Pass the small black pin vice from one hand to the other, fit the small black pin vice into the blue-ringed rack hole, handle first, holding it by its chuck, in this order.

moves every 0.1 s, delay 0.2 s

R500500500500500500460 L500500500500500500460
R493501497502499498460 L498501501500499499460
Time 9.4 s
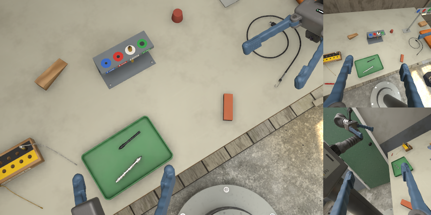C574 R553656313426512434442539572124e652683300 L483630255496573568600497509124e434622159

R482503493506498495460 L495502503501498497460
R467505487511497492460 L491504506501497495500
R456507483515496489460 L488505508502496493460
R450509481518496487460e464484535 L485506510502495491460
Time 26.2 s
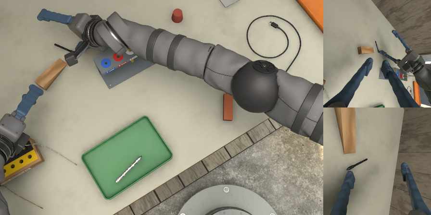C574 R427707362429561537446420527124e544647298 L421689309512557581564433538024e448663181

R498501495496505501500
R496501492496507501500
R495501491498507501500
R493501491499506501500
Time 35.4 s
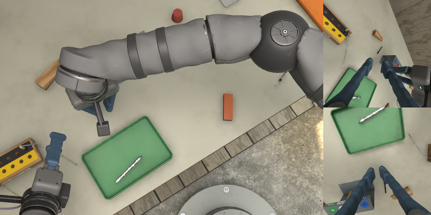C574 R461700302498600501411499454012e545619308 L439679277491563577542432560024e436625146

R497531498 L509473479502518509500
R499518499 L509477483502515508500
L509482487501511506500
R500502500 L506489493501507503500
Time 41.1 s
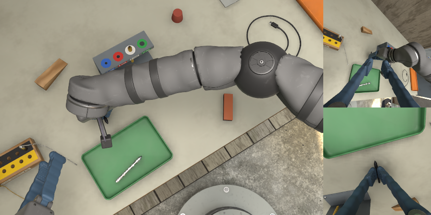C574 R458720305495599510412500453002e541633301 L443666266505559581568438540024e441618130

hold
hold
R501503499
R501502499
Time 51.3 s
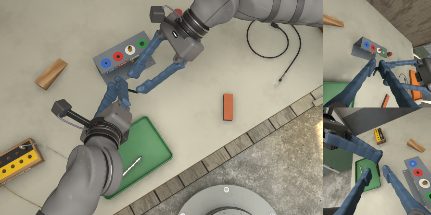C574 R486676313432560457458516589030e612648334 L473674312505559580575444537007e436624184

R509504496509516508500 L488491526499511518500e506474526
R508508492508515508500 L487493528499511519500e508477527
R507510489507514507500 L487495528499511519500e509479528
R505511488505511506500 L488498528499511519500e510482527
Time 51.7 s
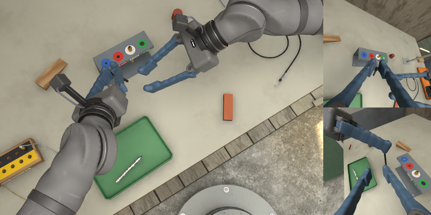C574 R489677313422558475472505596030e621649333 L469672319503561579587459528007e437618190

R503509490504508504500 L488500527499511519500e511485526
R502507492503505503500 L489504524499510519500e511489524
L491507521500510518500e510492521
L493510516500509515500e508497517
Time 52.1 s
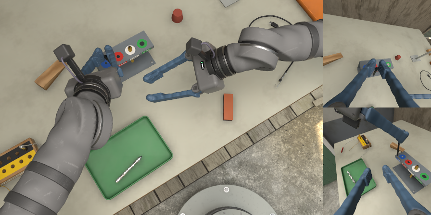C574 R491680309416553489484497599030e627654331 L465671329500562579597480516007e441611200

L494513513500507512500
R500500500 L495516509500504508500
L497516506500502504500
L498513503
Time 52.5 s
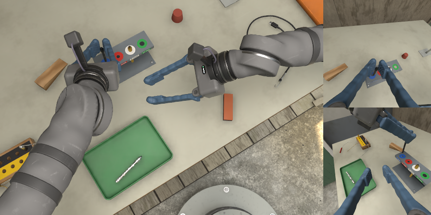C574 R491680308415553490486495599030e627655330 L463676335497562579600499505007e444610207

L499507501
hold
hold
hold
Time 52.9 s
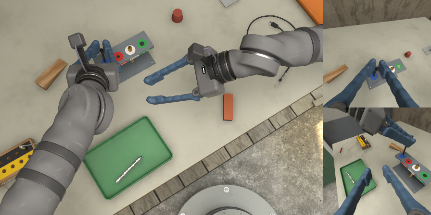C574 R491680308415553490486495599030e628655330 L462679336496562579600500505007e445612208

L500501499500500498500
L500502498501500497500
L500503498501500497500
L500503499
L500502500
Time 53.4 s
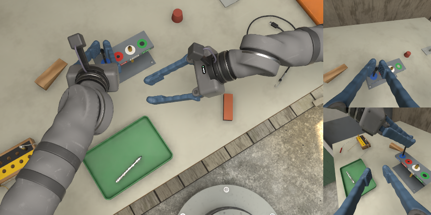C574 R491680308415553490486496599030e628655330 L462679336497562579600499505007e444613208

L500503500
L500504500
L500505500
L500504500
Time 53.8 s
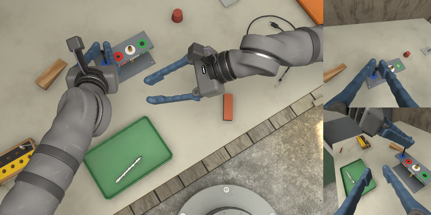C574 R491680308415553490486495599030e628655330 L462680336498561579600497504007e444614207

hold
hold
hold
L500506500
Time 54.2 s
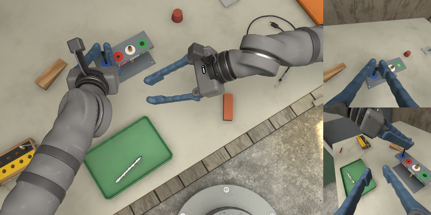C574 R491680308415553490486496599030e628655330 L462682336498561579600497505007e444615207

L500512500
L500519500
L500522500e501514503
L500524500
L500522500
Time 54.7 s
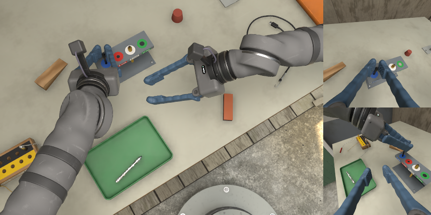C574 R491680308415553490486496599030e628655330 L462685336498561579600497504007e444618208

L500518500
L500514499
L500512498
hold
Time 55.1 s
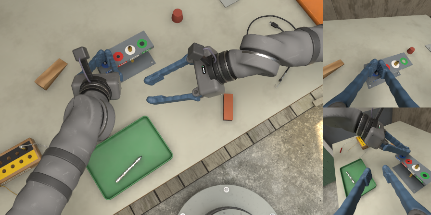C574 R491680308415553490486495599030e628655330 L462691336498561580600497504000e445623208

hold
hold
L501503497499500500515
hold
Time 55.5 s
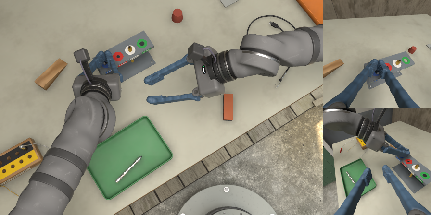C574 R491680308415553490486496599030e628655330 L462693336498560580600497504000e445625208

hold
hold
hold
hold
L498502499
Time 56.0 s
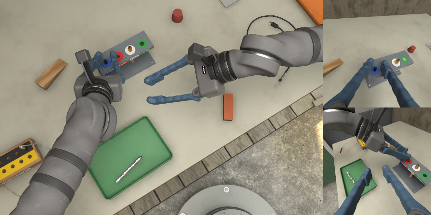C574 R491680308415553490486495599030e627655330 L463693336498561579600498504020e445624208

L498495497
L498487493
L499474486
L500464480e490472480
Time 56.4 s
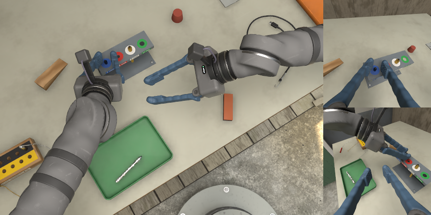C574 R491680308415553490486496599030e628655330 L463693336498561579600497504021e445624208

L501462476e489469476
L501464474
L501471476
L501476480
